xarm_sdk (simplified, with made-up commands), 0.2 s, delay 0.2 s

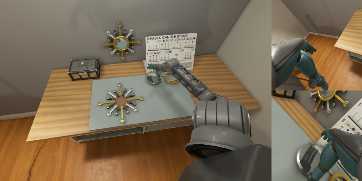R 300 -721 73, 6 1 -100, 79 -61 4, 96, tips 15 -36 107, 21 131 107, 4 124 111, -13 122 109. L 548 119 392, 0 0 -100, -100 0 0, 96, tips 15 12 123, 21 -106 124, 4 -106 125, -13 -107 122. Base. Head -68 54. Camera 188 -68 765, 22 -55 -81, -93 -38 0
right.set_servo_cartesian([299.6, -721.5, 72.7, 177.7, -2.8, 52.2])
right.set_gripper_position(850)
right.move_thumb(15.2, -35.8, 107.3)
right.move_index(21.1, 131.4, 106.9)
right.move_middle(3.9, 124.3, 111.3)
right.move_ring(-13.3, 122.0, 109.3)
left.set_servo_cartesian([547.8, 119.2, 392.2, 180.0, 0.0, -90.0])
left.set_gripper_position(850)
left.move_thumb(15.0, 12.0, 123.1)
left.move_index(21.1, -105.6, 124.2)
left.move_middle(4.0, -106.2, 125.3)
left.move_ring(-12.6, -106.9, 121.5)
base.move(0.0, 0.0, 0.0)
head.move(-67.9, 53.8)

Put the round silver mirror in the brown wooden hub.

right.set_servo_cartesian([303.1, -723.3, 63.8, 177.7, -2.8, 52.1])
right.move_thumb(14.9, -32.6, 110.1)
right.move_index(21.2, 124.0, 111.8)
right.move_middle(3.9, 123.8, 113.8)
right.move_ring(-12.8, 123.7, 110.4)
base.move(-0.1, 0.0, 0.0)
